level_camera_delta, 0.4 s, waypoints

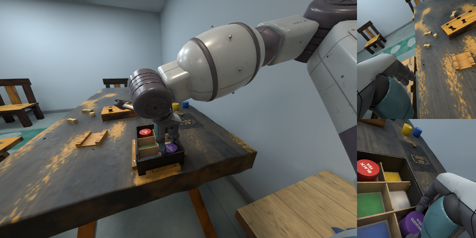R -37 277 373, -1 100 0, 41 0 91, 30, tips 21 24 153, 21 94 155, 9 55 79. L -480 38 171, 0 100 0, 56 0 -83, 119, tips 21 14 152, 30 -130 154, 6 -130 154. Base. Head -34 24. Camera 1324, 0 41 91, 100 0 0

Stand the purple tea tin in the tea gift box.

R500500501500500500501t500499500m500500500 B500500500
